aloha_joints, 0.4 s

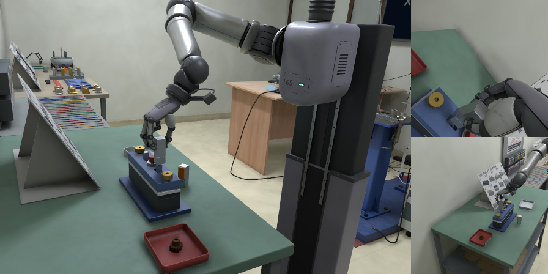R joints 118 43 46 122 53 59 -78, 485 -109 163, 0 1 -100, 99 -16 0, 17, tips 12 24 104, 19 54 105, 5 54 105, -8 36 47. Torso joints 826. Base. Camera 886 547 436, -61 -73 -31, -78 63 5
[2.061, 0.753, 0.806, 2.136, 0.917, 1.038, -1.369, 0.21, 0.012, 0.024, 0.104, 0.019, 0.054, 0.105, 0.005, 0.054, 0.105, -0.008, 0.036, 0.047, 0.826, 0.000, 0.000, 0.000]

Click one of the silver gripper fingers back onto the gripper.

[2.038, 0.747, 0.798, 2.131, 0.884, 1.031, -1.344, 0.02, 0.014, 0.040, 0.099, 0.018, 0.045, 0.102, 0.005, 0.046, 0.101, -0.008, 0.035, 0.048, 0.827, 0.000, 0.000, 0.000]
